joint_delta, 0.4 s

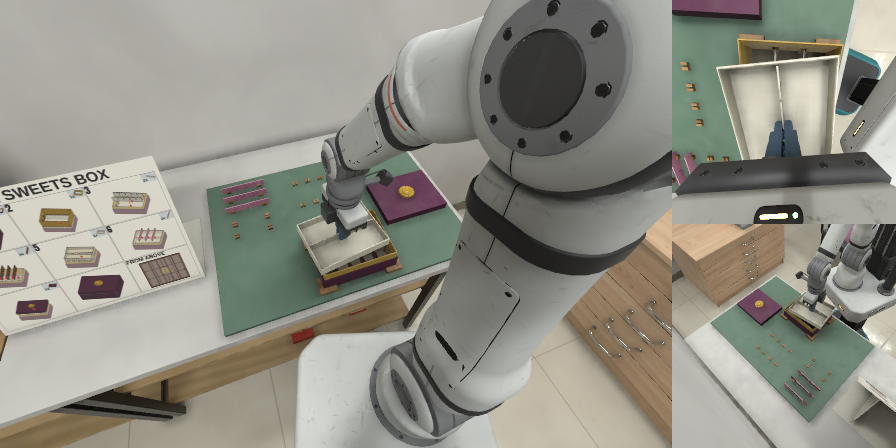R joints -21 4 137 1 39 84, 369 120 113, 1 1 -100, -90 -43 -1, 2. Torso joints 449. Camera -3 147 651, 59 -2 -80, -3 -100 0

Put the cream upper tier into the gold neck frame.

R535500504492498547499
